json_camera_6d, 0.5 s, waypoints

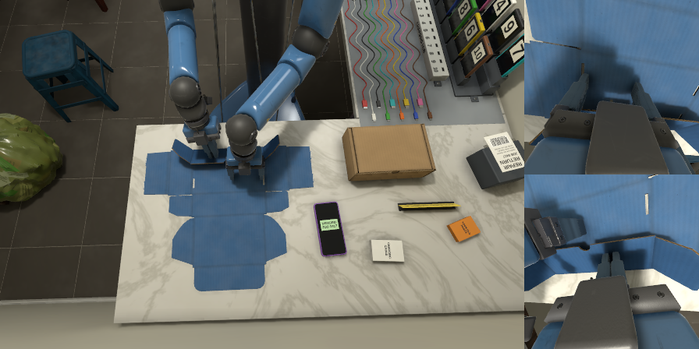R -152 -68 886, 18 62 76, -98 12 13, 6. L -48 0 884, 1 48 88, -100 2 0, 80. Base. Camera 857, -1 -31 -95
{"right": {"position": [-0.152, -0.068, 0.886], "rotation": [0.014, 0.775, -0.631, -0.983, 0.125, 0.131], "gripper": 0.006}, "left": {"position": [-0.048, 0.000, 0.884], "rotation": [0.017, 0.877, -0.481, -1.000, 0.020, 0.001], "gripper": 0.080}, "base": [0.000, 0.000, 0.000]}

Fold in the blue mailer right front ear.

{"right": {"position": [-0.205, -0.129, 0.895], "rotation": [0.042, 0.848, -0.528, -0.999, 0.045, -0.007], "gripper": 0.009}, "left": {"position": [-0.046, 0.001, 0.899], "rotation": [0.010, 0.884, -0.467, -1.000, 0.013, 0.002], "gripper": 0.080}, "base": [-0.001, 0.000, 0.000]}
